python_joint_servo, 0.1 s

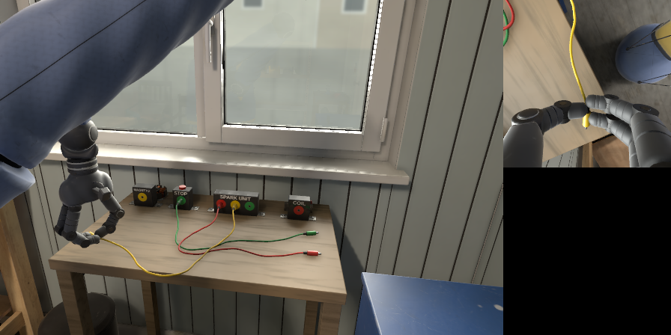R joints -37 136 34 139 -56 14 38, 524 -291 45, 1 0 -100, -67 74 0, 0, tips 0 -11 158, 15 7 158, -15 13 160. Torso joints 507. Base. Camera -171 -557 467, 93 -15 -34, -15 -99 2
arm.servo_j([-0.640, 2.367, 0.595, 2.419, -0.971, 0.236, 0.670])
arm.gripper.move(0.000)
arm.move_thumb(0.000, -0.011, 0.158)
arm.move_index(0.015, 0.007, 0.158)
arm.move_middle(-0.015, 0.013, 0.160)
torso.move(0.507)
base.move(0.000, 0.000, 0.000)

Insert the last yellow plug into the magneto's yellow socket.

arm.servo_j([-0.619, 2.374, 0.599, 2.369, -0.984, 0.289, 0.793])
arm.move_thumb(0.000, -0.001, 0.152)
arm.move_index(0.015, 0.002, 0.155)
arm.move_middle(-0.015, 0.001, 0.154)
